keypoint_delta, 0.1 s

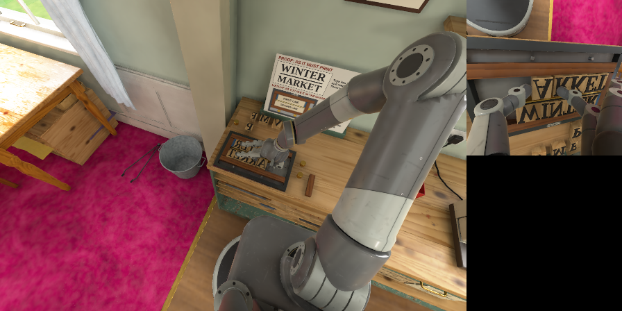R 139 824 437, -26 96 10, -89 -27 37, 48, tips 0 -36 176, 30 122 159, 0 35 178, -30 121 160. Base. Camera 878, 0 87 50, 100 0 0

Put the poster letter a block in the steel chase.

R495500502504502499496499502t500500500i500504497m500501501r500503497 B500500500
